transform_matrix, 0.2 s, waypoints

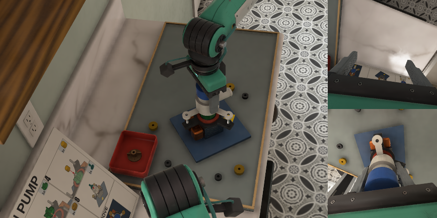R 550 -218 142, -1 0 -100, 53 -85 0, 57. L 574 184 210, 0 0 -100, 0 100 0, 110. Base. Camera 495 464 980, 15 -61 -78, -99 -11 -10
right matrix: 0.849 0.528 -0.006 0.550 0.528 -0.849 -0.003 -0.218 -0.006 0.000 -1.000 0.142; gripper: 0.057
left matrix: -1.000 0.000 -0.002 0.574 0.000 1.000 0.001 0.184 0.002 0.001 -1.000 0.210; gripper: 0.110
base: 0.000 0.000 0.000

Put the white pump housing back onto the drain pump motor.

right matrix: 0.850 0.527 -0.006 0.551 0.527 -0.850 -0.002 -0.218 -0.006 -0.001 -1.000 0.139; gripper: 0.047
left matrix: -1.000 0.000 -0.001 0.573 0.000 1.000 0.001 0.184 0.001 0.001 -1.000 0.210
